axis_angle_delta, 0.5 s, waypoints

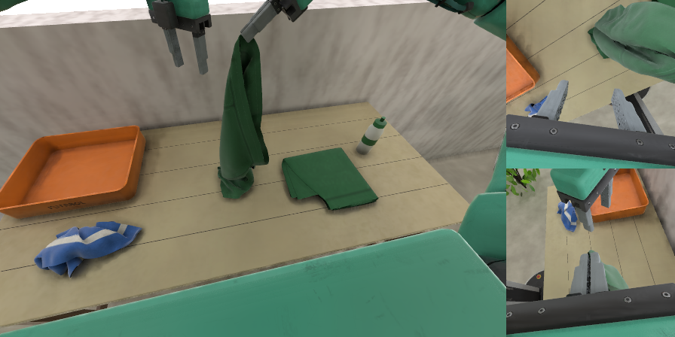R 580 -102 517, 0 77 -64, 100 -1 0, 2. L 603 27 459, 0 3 -100, -64 -76 -2, 60. Base. Head -12 52. Camera 130 -17 657, 60 -13 -79, -21 -98 0

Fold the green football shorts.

right position: 0.0 0.0 0.1; rotation: 0.97 0.01 0.26 0.1; gripper: 0.1
left position: 0.0 0.0 0.0
base: 0.0 0.0 0.0
